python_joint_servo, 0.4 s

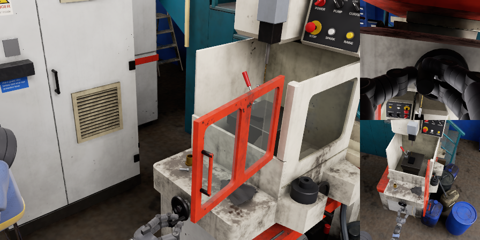R joints -34 36 -4 127 26 -9 -68, 595 -431 796, 100 -7 -1, 7 100 -6, 5, tips 0 -14 174, 15 12 176, -15 15 177. Torso joints 644. Camera -129 -1199 1756, 62 65 -45, 73 -69 1
arm.servo_j([-0.593, 0.622, -0.064, 2.220, 0.454, -0.165, -1.194])
arm.gripper.move(0.005)
arm.move_thumb(0.000, -0.014, 0.174)
arm.move_index(0.015, 0.012, 0.176)
arm.move_middle(-0.015, 0.015, 0.177)
torso.move(0.644)

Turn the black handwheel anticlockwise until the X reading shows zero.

arm.servo_j([-0.590, 0.691, -0.089, 2.283, 0.525, -0.232, -1.967])
arm.gripper.move(0.000)
arm.move_thumb(0.000, 0.003, 0.167)
arm.move_index(0.015, 0.001, 0.172)
arm.move_middle(-0.015, -0.001, 0.170)
